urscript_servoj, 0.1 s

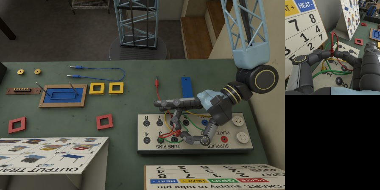R joints -34 84 -4 46 110 -71 36, 953 278 131, 55 -73 -40, -80 -60 -1, 6, tips 0 -17 158, 30 109 170, 0 12 160, -30 104 172. Torso joints 703. Camera 1130 192 678, -48 -7 -88, -11 99 -2
servoj([-0.6009, 1.4609, -0.0648, 0.8051, 1.9237, -1.2349, 0.6325])
rq_move(245)
set_thumb([0.000, -0.017, 0.158])
set_index([0.030, 0.109, 0.170])
set_middle([0.000, 0.012, 0.160])
set_ring([-0.030, 0.104, 0.172])
set_torso([0.703])

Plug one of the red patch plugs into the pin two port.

servoj([-0.6008, 1.4655, -0.0650, 0.8033, 1.9202, -1.2304, 0.6350])
rq_move(255)
set_thumb([0.000, -0.007, 0.152])
set_index([0.030, 0.108, 0.170])
set_middle([0.000, -0.003, 0.151])
set_ring([-0.030, 0.096, 0.176])
